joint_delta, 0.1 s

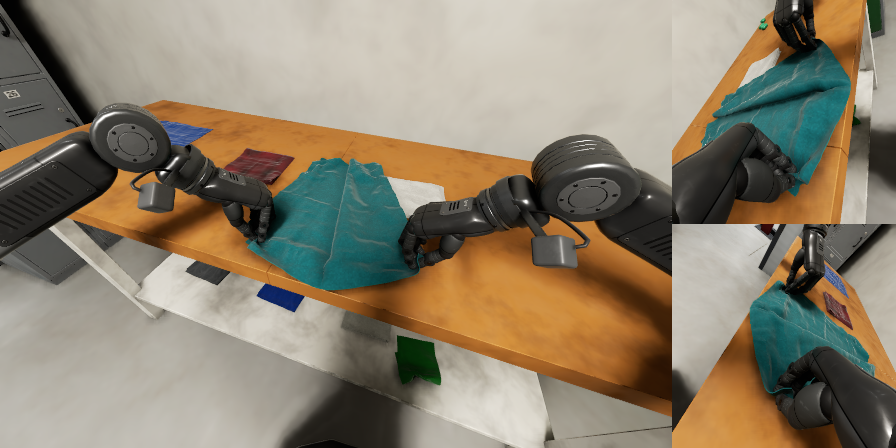R joints 95 73 -59 128 99 -72 4, 417 -211 898, 0 0 -100, 60 80 0, 0, tips 14 46 121, 22 55 125, 4 55 125, -12 50 122, -28 53 110. L joints 100 38 -68 99 99 -74 -14, 522 67 895, 0 0 -100, -28 96 0, 0, tips 14 -40 125, 22 -51 126, 3 -50 126, -13 -47 121, -28 -48 110. Torso joints 136. Head -10 30. Camera 203 -16 1213, 71 -15 -69, -16 -99 4

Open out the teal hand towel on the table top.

Rt505522488i498485493m501493497r500500500l500500500 L498501499501499501499500t505465482i497521490m502510495r500499500l500500500 E499500
